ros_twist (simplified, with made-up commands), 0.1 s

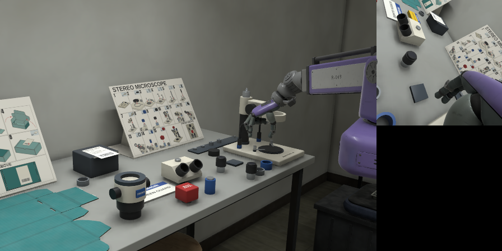R 529 -280 120, 5 -8 -100, 91 42 1, 60, tips 15 9 122, 24 83 123, 6 84 123, -8 31 79, -18 32 71. Base. Camera -48 1162 530, 51 -82 -24, -85 -53 3

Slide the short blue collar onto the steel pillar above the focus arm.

twist: {linear: {x: -0.111, y: 0.065, z: -0.137}, angular: {x: 0.12, y: 0.14, z: 0.26}}
gripper: {position: 0.057}
thumb: {thumb_x: 0.009, thumb_y: 0.016, thumb_z: 0.000}
index: {index_x: 0.000, index_y: 0.000, index_z: 0.000}
middle: {middle_x: 0.000, middle_y: 0.000, middle_z: 0.000}
ring: {ring_x: 0.000, ring_y: 0.000, ring_z: 0.000}
little: {little_x: 0.000, little_y: 0.000, little_z: 0.000}
cmd_vel: {linear: {x: 0.000, y: 0.000}, angular: {z: 0.00}}
